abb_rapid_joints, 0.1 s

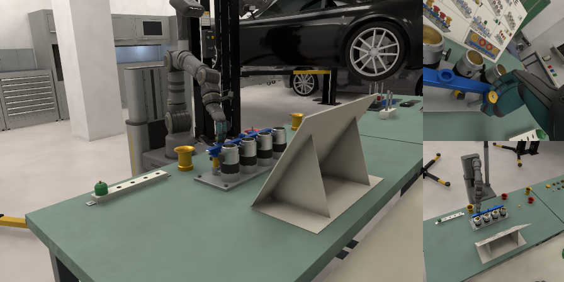R joints 21 -5 3 111 -14 40 24, 451 -147 121, -2 1 -100, 83 -56 -2, 31, tips 13 17 104, 18 61 105, 3 61 105. Torso joints 429. Base. Camera 1188 -921 419, -68 68 -28, 71 70 -4
MoveAbsJ [21.4,-5.4,2.9,111.3,-14.1,40.5,23.5], vmax, fine, tool0;
g_MoveTo 31.2;
Set_thumb [12.9,17.3,104.3];
Set_index [17.9,61.2,105.1];
Set_middle [3.3,60.9,105.2];
Set_torso [429.4];
Set_base [0.0,0.0,0.0];

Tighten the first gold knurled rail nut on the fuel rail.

MoveAbsJ [19.1,-3.6,-9.0,109.3,20.9,42.4,-36.2], vmax, fine, tool0;
g_MoveTo 31.4;
Set_thumb [13.0,17.4,104.4];
Set_index [17.9,60.9,105.1];
Set_middle [3.3,60.7,105.2];
Set_base [0.1,0.1,0.0];
